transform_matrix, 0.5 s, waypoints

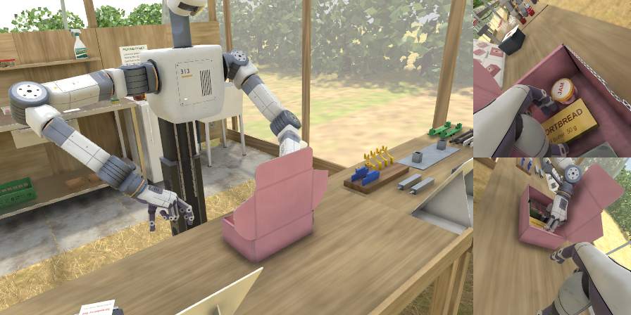R 442 -310 143, 9 7 -99, 47 87 10, 95, tips 15 -8 124, 24 101 126, 6 103 125, -10 40 67, -22 39 60. L 538 -36 32, 0 0 -100, 1 100 0, 55, tips 15 -11 125, 24 -81 126, 6 -81 125, -10 -40 66, -21 -40 59. Base. Camera 1262 -624 669, -77 53 -36, 59 81 -7
right matrix: -0.876 0.474 0.091 0.442 0.480 0.874 0.069 -0.310 -0.047 0.104 -0.993 0.143; gripper: 0.095; thumb: 0.015 -0.008 0.124; index: 0.024 0.101 0.126; middle: 0.006 0.103 0.125; ring: -0.010 0.040 0.067; little: -0.022 0.039 0.060
left matrix: -1.000 0.007 0.001 0.538 0.007 1.000 -0.003 -0.036 -0.001 -0.003 -1.000 0.032; gripper: 0.055; thumb: 0.015 -0.011 0.125; index: 0.024 -0.081 0.126; middle: 0.006 -0.081 0.125; ring: -0.010 -0.040 0.066; little: -0.021 -0.040 0.059
base: 0.000 0.000 0.000

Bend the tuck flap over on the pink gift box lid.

right matrix: -0.700 0.714 -0.008 0.464 0.688 0.678 0.259 -0.295 0.191 0.176 -0.966 0.164; gripper: 0.047; thumb: 0.015 0.017 0.124; index: 0.024 0.079 0.125; middle: 0.006 0.078 0.125
left matrix: -0.996 -0.080 -0.034 0.536 -0.078 0.996 -0.039 -0.020 0.037 -0.036 -0.999 0.120; index: 0.024 -0.082 0.126; little: -0.022 -0.040 0.058
